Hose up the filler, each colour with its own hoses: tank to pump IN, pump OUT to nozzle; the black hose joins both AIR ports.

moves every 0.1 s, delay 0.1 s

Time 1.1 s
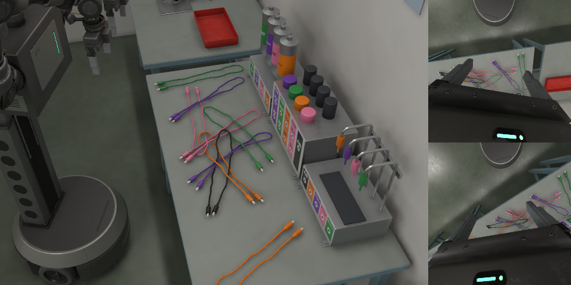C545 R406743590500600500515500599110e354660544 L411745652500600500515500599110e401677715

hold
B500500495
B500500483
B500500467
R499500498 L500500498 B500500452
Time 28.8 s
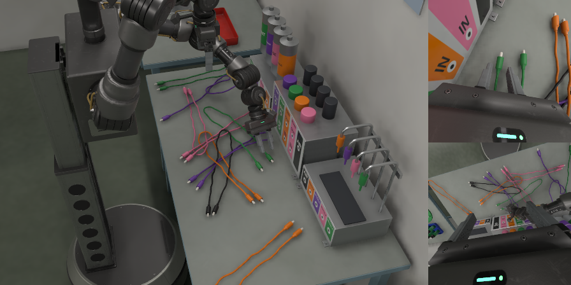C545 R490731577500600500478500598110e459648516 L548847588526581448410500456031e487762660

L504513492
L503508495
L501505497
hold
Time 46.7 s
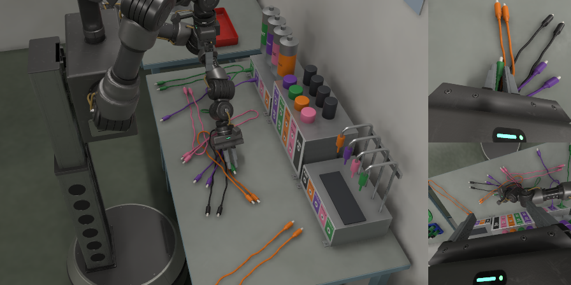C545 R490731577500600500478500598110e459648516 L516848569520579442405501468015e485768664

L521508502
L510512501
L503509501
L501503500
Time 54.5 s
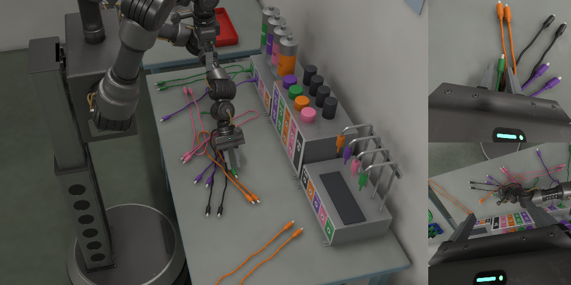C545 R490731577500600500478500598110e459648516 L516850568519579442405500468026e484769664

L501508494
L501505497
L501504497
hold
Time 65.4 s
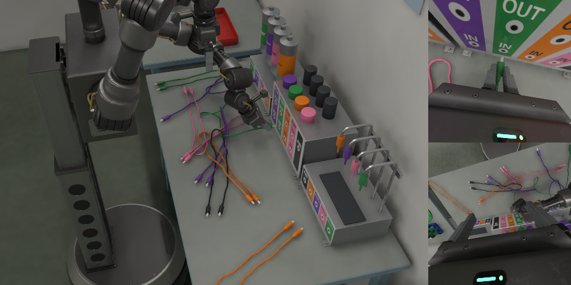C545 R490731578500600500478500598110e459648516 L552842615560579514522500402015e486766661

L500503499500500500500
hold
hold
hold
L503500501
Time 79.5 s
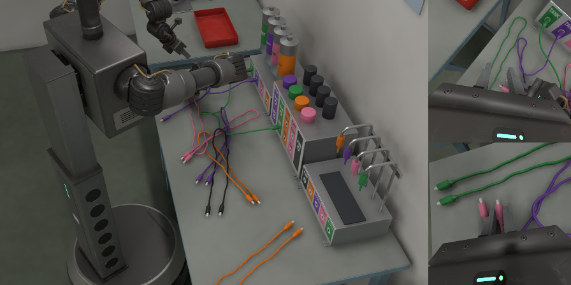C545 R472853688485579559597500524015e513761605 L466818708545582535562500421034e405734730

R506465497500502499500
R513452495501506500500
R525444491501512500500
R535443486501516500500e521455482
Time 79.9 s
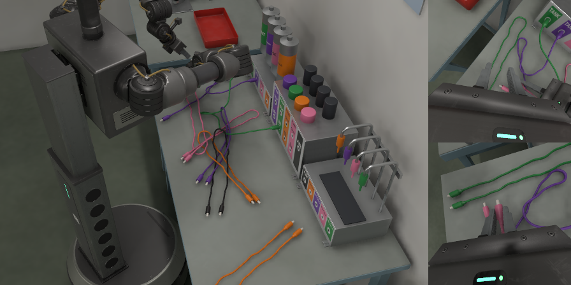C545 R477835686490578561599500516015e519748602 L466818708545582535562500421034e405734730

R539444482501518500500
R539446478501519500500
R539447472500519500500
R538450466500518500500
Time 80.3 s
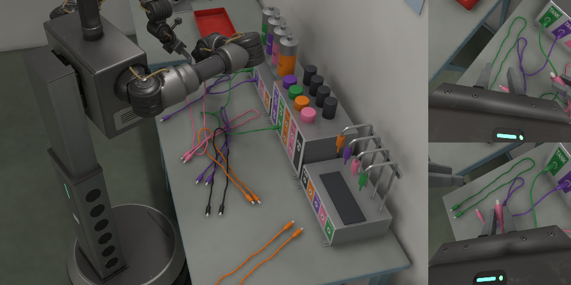C545 R490816679504577563600500495015e525735595 L466818708545582535562500421034e405734730

R536453460501518500500e512455469
R534456455501517500500e509455467
R533460451500516499500
R531464447499516500500
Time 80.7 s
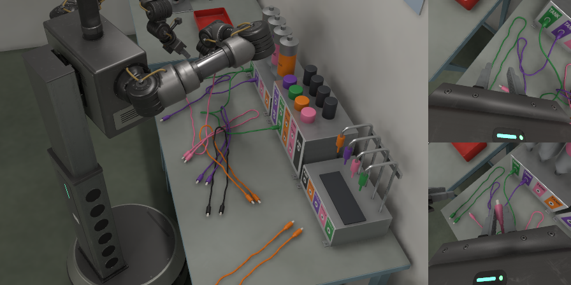C545 R506795660520576561595500469015e531713578 L466818708545582535562500421034e405734730

R531468444498515500500
R530472441497513501500e504467451
R530479438495512502500e504473445
R528486436494510503500e504482440
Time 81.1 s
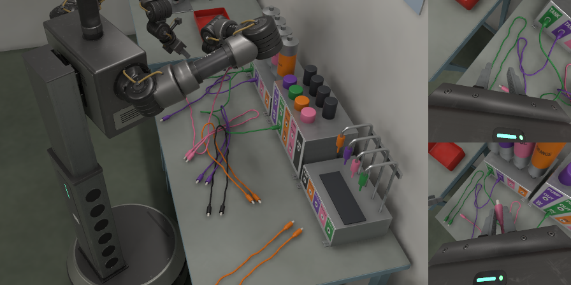C545 R516785640529578556589500454015e533703564 L466818708545582535562500421034e405734730

R527497434492509505500e505494437
R526507434491508506500e505504438
R526521438493511505500e507516445
R527533443496514502500e507525457
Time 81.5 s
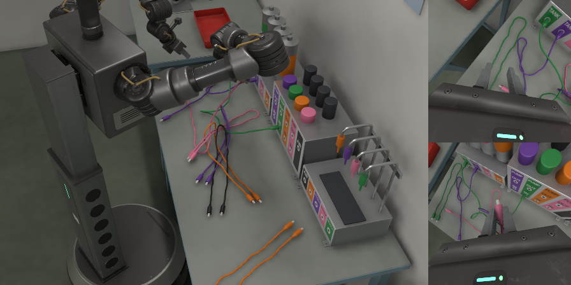C545 R527784615530584544582500443015e535700540 L466817708545582535562500421034e405734730

R527543451500519499500
R528549458502523497500
R527554463504526494500
R527556467505527492500e511548512
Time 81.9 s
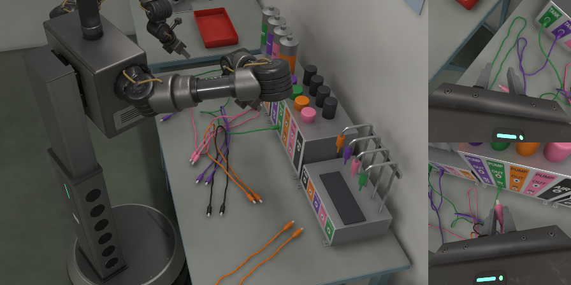C545 R538802596542584535564500423015e538713526 L466817707545582535562500421034e405734730

R527558470505527491500e511550524
R528558473504526491500e507548530
R530554482503521492500e503550517
R530549491502514494500e499553490
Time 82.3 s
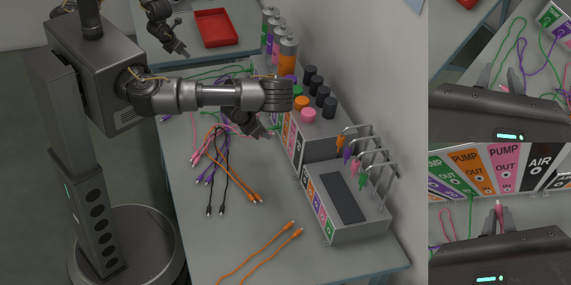C545 R550827583563575519529500404015e542737534 L466818708545582535562500421034e405734730

R527541497501507497500e495544473
R522532500e494528475
R514521503e496514485
R508512504e497507493
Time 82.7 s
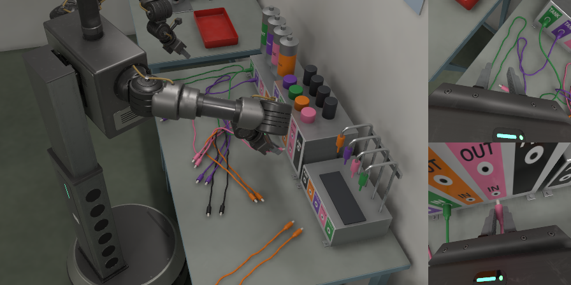C545 R559841582566573515522500403015e541748528 L467817707545582535562500421034e405734730

R503505504e499502497
Re499501499
hold
hold
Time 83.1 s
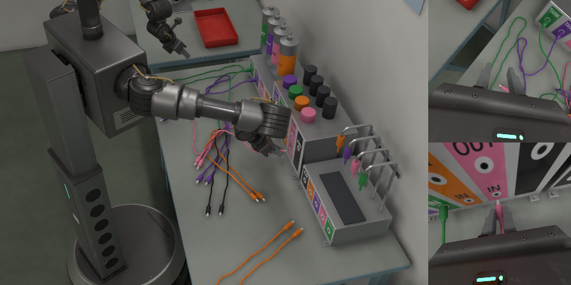C545 R560843583566573516523500403015e541750526 L466818708545582535562500421034e405734730

hold
hold
hold
hold
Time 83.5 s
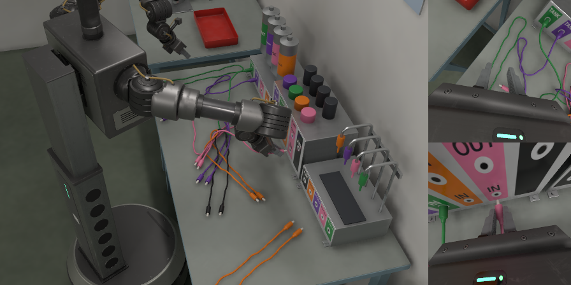C545 R560843583566573516523500403015e541750526 L466818708545582535562500421034e405734730

R502500501
R504500501
R506500502
R507499502
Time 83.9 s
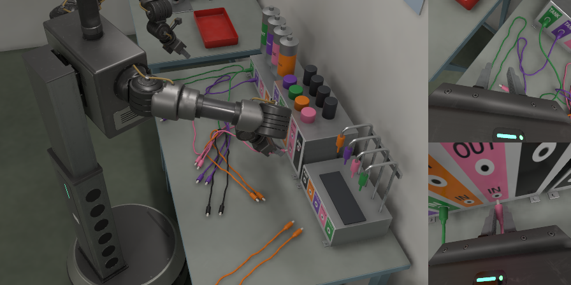C545 R561843584566573516523500403015e541750526 L466818708545582535562500421034e405734730

R508499502
R509500502
R510500502
R510499502
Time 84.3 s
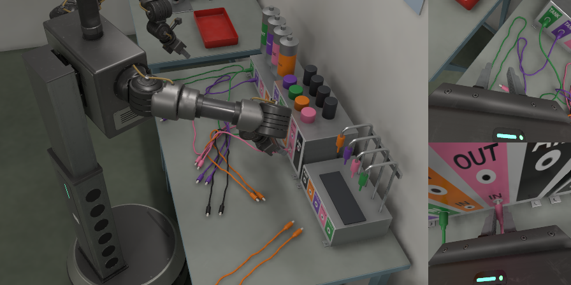C545 R564843584566573516523500403015e541750526 L466817707545582535562500421034e405734730

hold
hold
hold
R510500502501501497500
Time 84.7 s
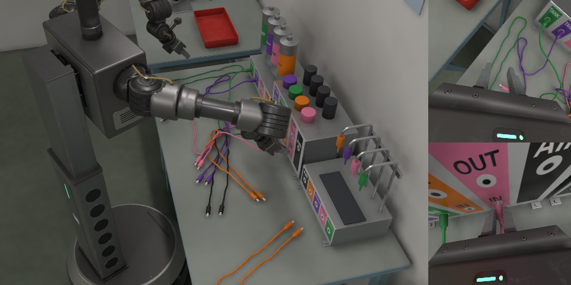C545 R565843584565574516524500403015e541749525 L466817707545582535562500421034e405734730

R513500503501501496500
R516500503501501496500
R518500503501501496500e499503498
R518500503e498506495
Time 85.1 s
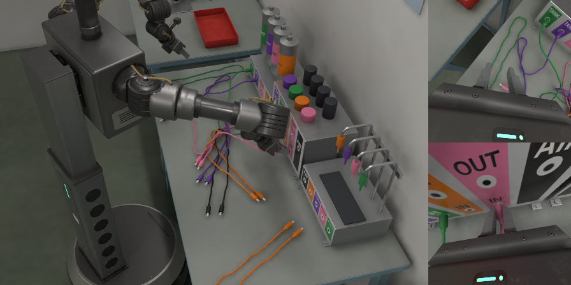C545 R566843585566573516524500403015e540750525 L466817707545582535562499421034e405734730

R514500502501501496500e499506494
R510500501501501497500e499504496
R506499501500501498500
R502500501500501500500
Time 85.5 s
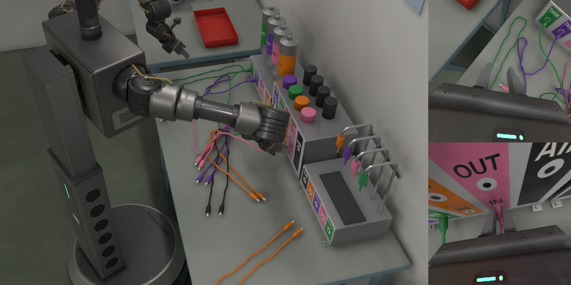C545 R566843585567573516523500403015e540751523 L466817707545582535562500421034e405734730

R499500501
R498500500
hold
hold
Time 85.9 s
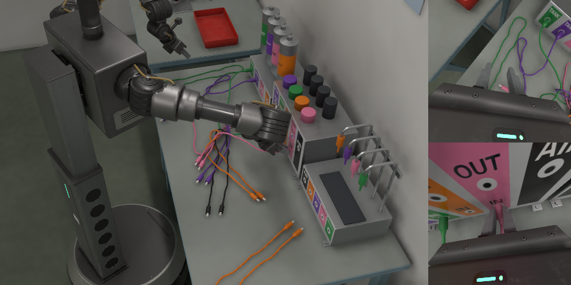C545 R566843585567573516523500403015e540752524 L467818708545582535562500421034e405734730

R498500500500500500515 L493500508
R497499500 L486500517
R493494499 L476499529
R488488499500501501500 L471499535
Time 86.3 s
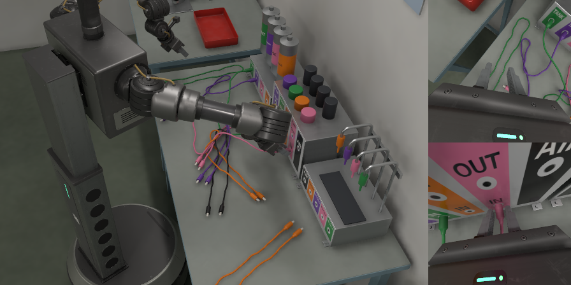C545 R566843585567573516523500403030e540752524 L463818712545582535562500421034e400735732

R484486500500506501500 L476499528
R482487502500511501500 L485499518501500499500
R481489505500515501504e506489572 L493500510
R483490506499520501500e502466601 L496501506
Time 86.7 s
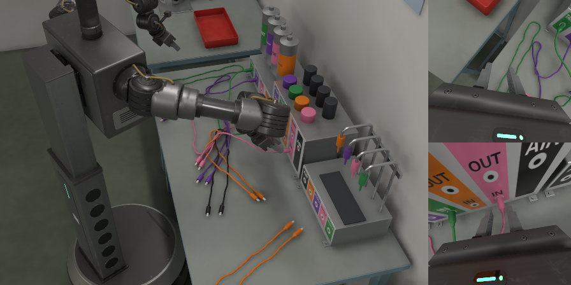C545 R559838585566574510514501401034e541752530 L455817722545582536562500421034e382737736

R486489507498525500500e490455612
R486488508498530499500e480462601 L498500502
R484489508499532499500e475473581
R482492508499533500500e474481562
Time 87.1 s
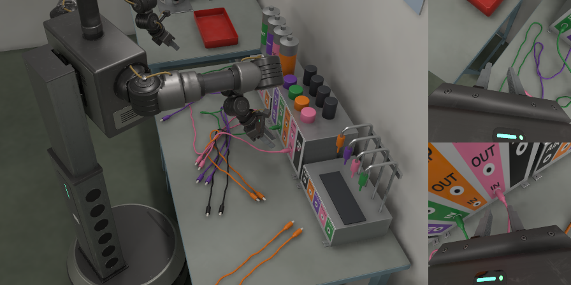C545 R552834588565574487480500402034e538738568 L454817723545582536562500421034e379737737

R482494509499533501500e473482553
R482494511500532501500e472479547 L501500499
R481493512500532501500e475484538
R479493512500532501500e479490529
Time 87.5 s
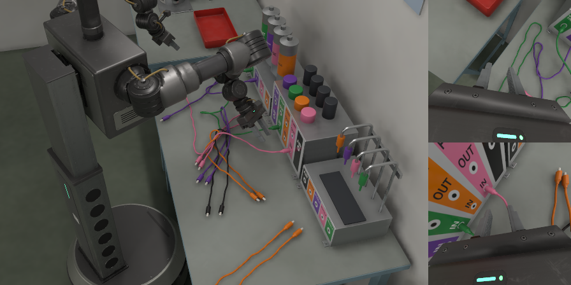C545 R544831592551575457435500424034e526729594 L454817723545582536562500421034e379737737

R479494512501532501500e482494523
R478495512501531501500
R476495514501531501500e488502515
R473495516501531501500e488501514
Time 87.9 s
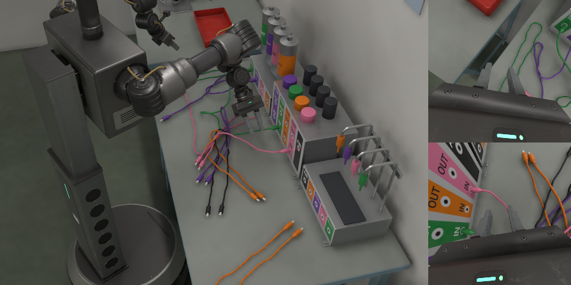C545 R537829597530576442412500453034e521728600 L454817723545582536562500421034e379737737

R470495518501532501500e486500515
R466495520501532500500e488502513 Le501498500
R462495522501531500500e490502511
R456496525501531500500e489503511
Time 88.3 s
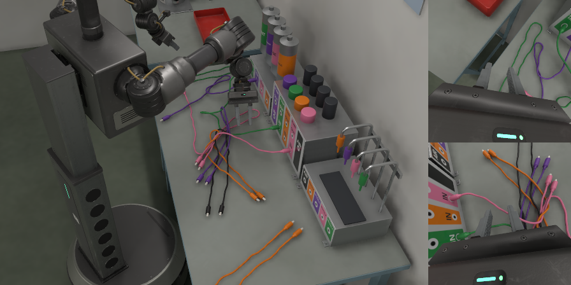C545 R524827605503577436400500496034e516728606 L454817723545582536562500421034e379737737

R449498529501530501500e491502509
R445499533501528501500e492503508
R443500535501525500500e493506507
R441502535501523500500
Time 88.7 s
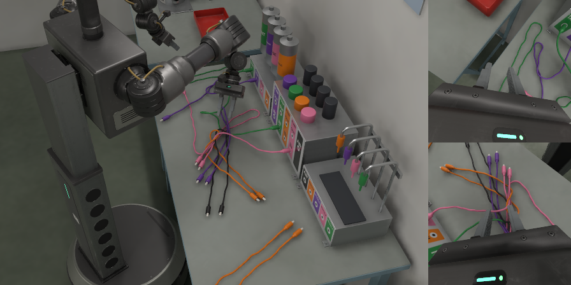C545 R501826619475578442408500539034e511730611 L454817723545582536562500421034e379737737

R441505534501521500500
R442509534501520500500
R442512534501519500500
R442516534501518500500
